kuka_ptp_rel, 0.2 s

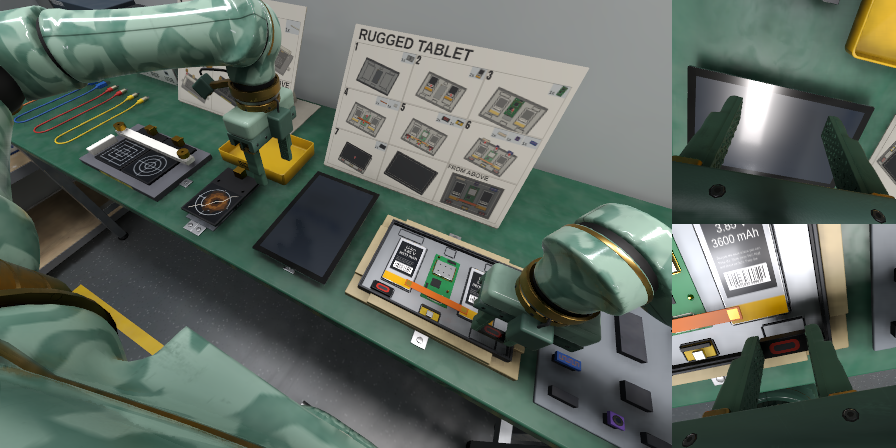R joints 86 35 -84 126 -142 116 51, 390 -110 854, 1 0 -100, 1 -100 0, 35. L joints 111 67 -95 116 130 -111 -5, 455 320 934, 0 0 -100, 100 1 0, 66. Torso joints 238. Base. Camera 175 36 1264, 53 29 -80, 49 -87 0

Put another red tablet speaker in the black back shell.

R: PTP_REL {A1 -1.12, A2 -0.12, A3 -0.74, A4 -0.28, A5 -1.08, A6 -0.91, A7 0.39}
R: GRIP(0.0)
